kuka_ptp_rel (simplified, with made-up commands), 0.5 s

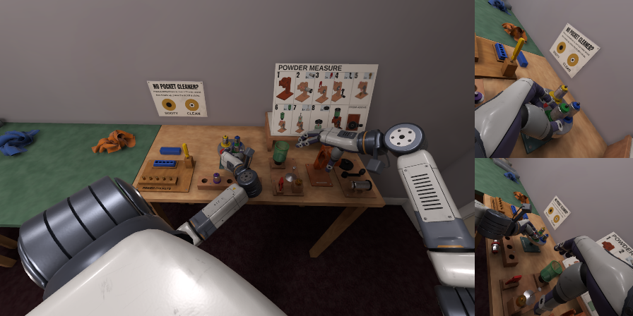R joints 58 1 -46 68 82 -69 -47, 578 149 1055, -1 34 -94, -1 94 34, 96, tips 15 -12 123, 21 106 124, 4 106 125, -13 107 122, -28 104 102. L joints 0 13 -5 102 -58 -74 154, 533 439 929, 86 40 -31, 43 -90 2, 10, tips 16 -30 124, 16 -65 125, 7 -45 63, -10 -43 56, -22 -42 51. Torso joints 773. Base. Head 42 47. Camera 110 54 1485, 51 46 -73, 67 -74 0

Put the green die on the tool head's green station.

R: PTP_REL {A1 0.02, A2 -0.03, A3 0.02, A4 -0.16, A5 0.05, A6 -0.01, A7 -0.11}
L: PTP_REL {A1 1.49, A2 -1.66, A3 0.82, A4 2.65, A5 2.81, A6 -4.89, A7 -7.33}
L: GRIP(13.4)
L: SET_thumb({thumb_x -3.3, thumb_y 21.9, thumb_z 6.0})
L: SET_index({index_x -1.8, index_y -21.4, index_z 6.0})
